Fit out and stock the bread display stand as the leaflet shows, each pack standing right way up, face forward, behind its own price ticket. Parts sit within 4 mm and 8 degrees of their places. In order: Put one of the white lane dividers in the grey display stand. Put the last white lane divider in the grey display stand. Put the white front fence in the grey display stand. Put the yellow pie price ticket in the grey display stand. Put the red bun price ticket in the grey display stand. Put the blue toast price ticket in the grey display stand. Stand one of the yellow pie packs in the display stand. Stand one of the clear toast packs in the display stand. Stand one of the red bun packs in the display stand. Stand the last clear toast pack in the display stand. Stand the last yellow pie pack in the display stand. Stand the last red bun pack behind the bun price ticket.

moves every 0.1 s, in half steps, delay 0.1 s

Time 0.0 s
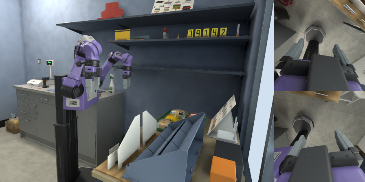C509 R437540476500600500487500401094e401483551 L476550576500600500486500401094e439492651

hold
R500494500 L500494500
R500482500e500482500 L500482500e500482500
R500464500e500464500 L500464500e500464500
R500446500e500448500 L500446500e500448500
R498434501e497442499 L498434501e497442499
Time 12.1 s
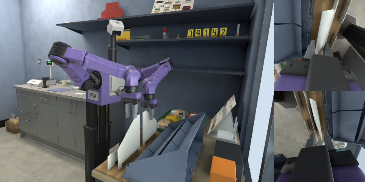C509 R490570459504600498588496453030e408493451 L517589510504600498412504547030e552503580

hold
hold
L499500502500500500470
hold
hold
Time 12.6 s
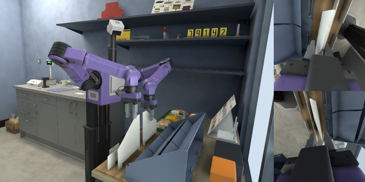C509 R490570459504600498588496453030e408493451 L517590510504600498412504547026e552503579

hold
L500486500
L499462502500500500500
L497436501
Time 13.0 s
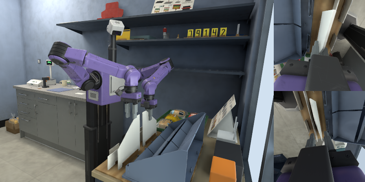C509 R490570459504600498588496453030e408493451 L517590510504600498412504547008e552503579

L497416501500498500500e490462522
L502410497500490500500e488462521
L510410490500478500500
L519420483501466503500
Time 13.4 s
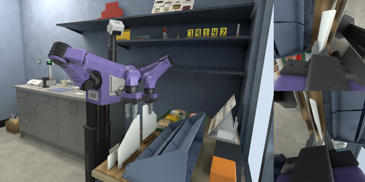C509 R490570459504600498588496453030e408493451 L517578510504600498411504546008e550498583

L524434481501458503500
L528446479501454503500
L530454478499452502500e484478500
L530458478499452502500
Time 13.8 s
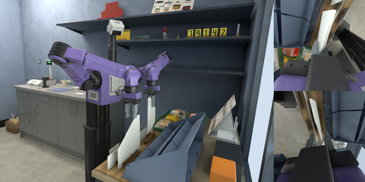C509 R490570459504600498588496453030e408493451 L520567507503600499404503526008e547491584

L531462476499452502500
L532468475499452502500
L534472476499452502500
L535474474499452502500
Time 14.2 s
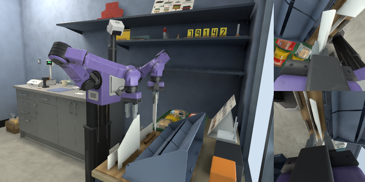C509 R490570459504600498588496453030e408493451 L525560503501600500400501499008e544488583

L537476475500452500500e485494485
L538478473500452500500
L540482474500452500500
L541484472500452500500
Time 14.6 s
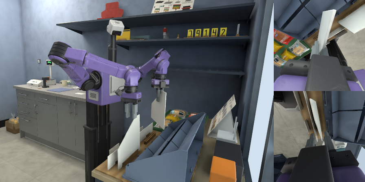C509 R490570459504600498588496453030e408493451 L531556499501600500404501472008e542487581

L541486472498452499500
L542488470498452499500
L543490471498452499500
L545492472500452500500
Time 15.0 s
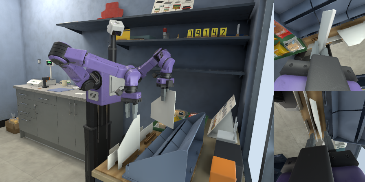C509 R490570459504600498588496453030e408493451 L538554494500600500415500447008e539486577

L545492472500452500500e491514470
L543492471500454500500
L543492471498454499500
L540494474498458499500
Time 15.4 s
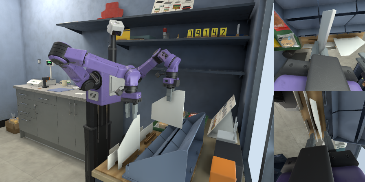C509 R490570459504600498588496453030e408493451 L545553489500600500433500426008e537488572

L532494479498464499500
L522496485498476499500
hold
L504498497500494500500
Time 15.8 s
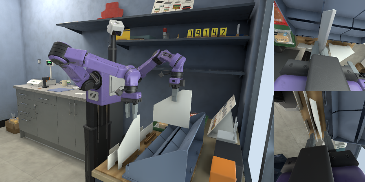C509 R490570459504600498588496453030e408493451 L551552486500600500450500413008e535490568

hold
hold
hold
L503504499502500501500
L506510497
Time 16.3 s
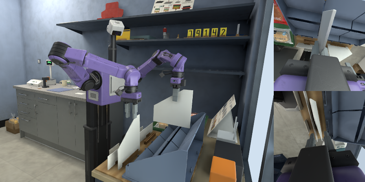C509 R490570459504600498588496453030e408493451 L551552485500600500453500412008e535490567

L509514496
L512516495502500501500
L513516493
L513518493
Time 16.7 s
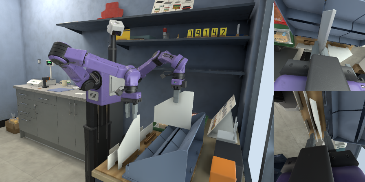C509 R490570459504600498588496453030e408493451 L553554484500600501453500412008e535492566

L517526489
L523534488
L531544485
L535552483
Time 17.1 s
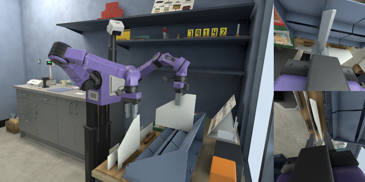C509 R490570459504600498588496453030e408493451 L555558483499600501453501412008e536496563

L532562483
L524566486
L516570493
L506572497e515536494
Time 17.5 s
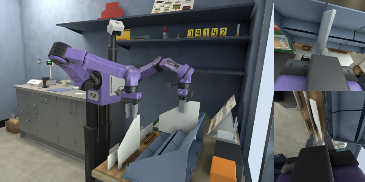C509 R491570459504600498588496453030e408493451 L561568480499600501453501412008e536503559

L502568501e514530499
L500560500
L499540502
L500520500
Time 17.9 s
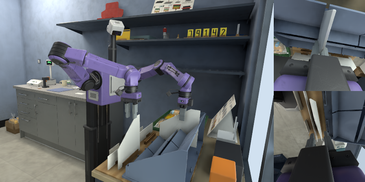C509 R490570459504600498588496453030e408493451 L562579480499600501453501412008e538509558

hold
hold
hold
hold
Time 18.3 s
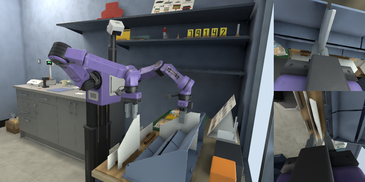C509 R490570459504600498588496453030e408493451 L562582480499600501453501412008e539510558

L500504500
L500508500
L499512502
L499512502
L499514502
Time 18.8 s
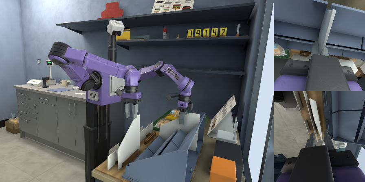C509 R490570459504600498588496453030e408493451 L562583480499600501453501412008e539510558

L500514500
L500514500
L500512500
L500512500
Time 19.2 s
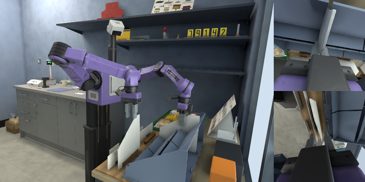C509 R490570459504600498588496453030e408493451 L562586480499600501453501412008e539511557

L500512500
L500510500
hold
hold
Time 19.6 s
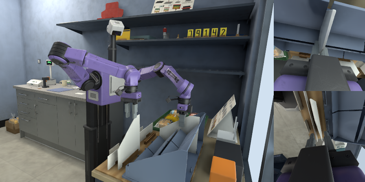C509 R490570460504600498588496453030e408493451 L562587480500600501453501412008e539512557

L501500498500500500500
L500500500
hold
hold
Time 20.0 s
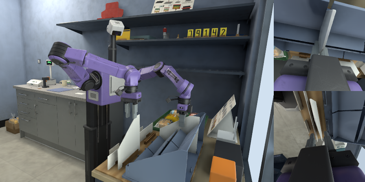C509 R490570460504600498588496453030e408493451 L562587480500600501453501412008e539512557

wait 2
R501524503 L500500500501500503516
R502550505 L500498500
R502572508 L500478500
R503578511 L502452501
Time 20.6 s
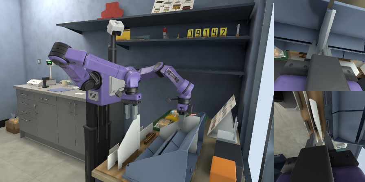C509 R491573460504600498588496453030e409494450 L562587480499600501453500412024e539512557

R502568508 L501428507
R502554505 L504418518500502500540
R501544503e513520489 L511430550500506500540
R501536503 L521448585500508500540
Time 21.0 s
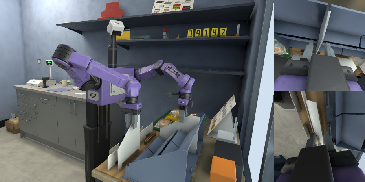C509 R491585461504600498588496453030e413496449 L562578480499600501453500412053e538507559

R502526501 L529468612500510500530e545432608
R502512501500500500471 L532480628500512500500e546440619
L532486632499512502500e541452624
R499496502 L531488634502514501500e534462624
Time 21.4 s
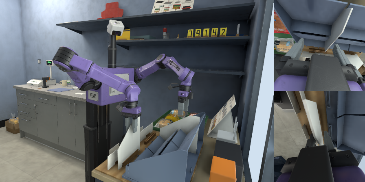C509 R491590461504600498588496453016e415499447 L566571496500600500448500414094e545496574

R497476501 L531488634502514501500e527472625
R497450501 L531490634502514501500e522480625
R499426502500502500500 L530490636502512501500e517488626
R501412503500506500500 L532490637502512501500
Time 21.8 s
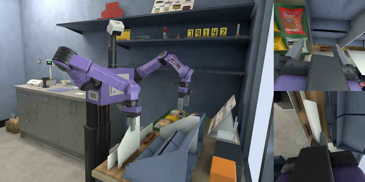C509 R491587461504600498588496453008e413498448 L572569517500600500442500419094e550490595

R508410498500516500500 L532488637502512501500
R517414494500528500500 L533490635502514501500
R528426490502538501500 L531490634502514501500e495522625
R533438491501544503500 L531490634502514501500e490532625
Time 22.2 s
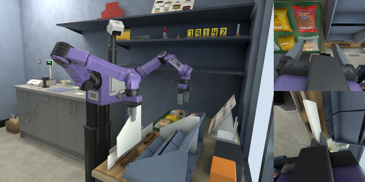C509 R492573461504600498584496446008e411492451 L577567539500600500436500423094e551490615

R535450490501546503500 L533490635502512501500e487542623
R536458488501548503500 L534490633502512501500
R536462488502548501500 L532492632502512501500
R537466486502548501500 L530492627502514501500e479582607
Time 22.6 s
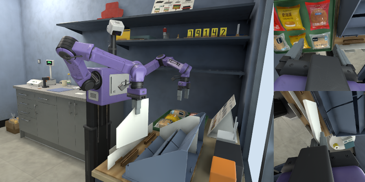C509 R497564459502600499568498427008e416486456 L583565560500600500431500428094e549496636

R540470486502548501500 L525494608502512501500e484592590
R540472486502548501500 L520496587502508501500e490588568
R543476485500548500500 L513498555e492556539
R544478483500548500500 Le497528517
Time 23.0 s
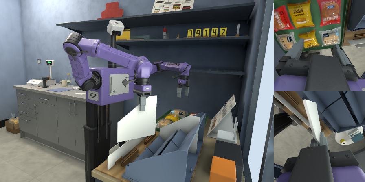C509 R504559457501600499545499411008e422482460 L587563579499600499426499433094e546509652

R545482481500548500500
R545484481501548498500e546496516
R545486481501546498500
R546488482501548498500
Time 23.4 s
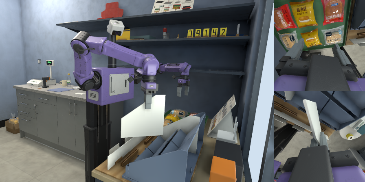C509 R511556454500600500519500402008e430480463 L588563582499600500426500433094e546513654

R547490481500548500500
R547490481500548500500 L502500501
R548492479500548500500
R549492482498548499500
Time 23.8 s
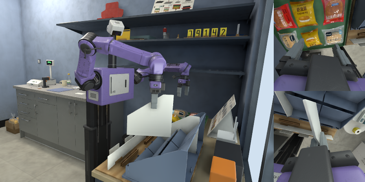C509 R519554451500600500492500400008e438480466 L588563582499600500426500433094e546513654

R549494482498548499500
R546492482498546499500
R541494484500538500500
R530494487500530500500
